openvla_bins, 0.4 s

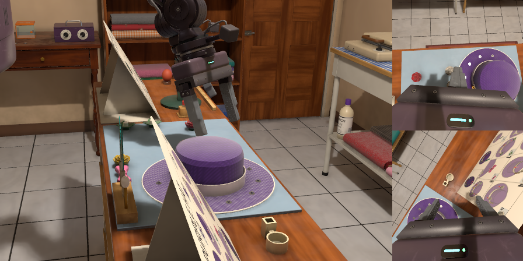R 39 -16 893, 28 95 11, -63 27 -72, 89. L 39 -102 1281, 48 80 35, 8 36 -93, 0. Base. Camera 546, 2 -93 -36

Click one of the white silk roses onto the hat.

128 128 129 128 128 128 207 128 128 129 128 128 128 3 131 117 128
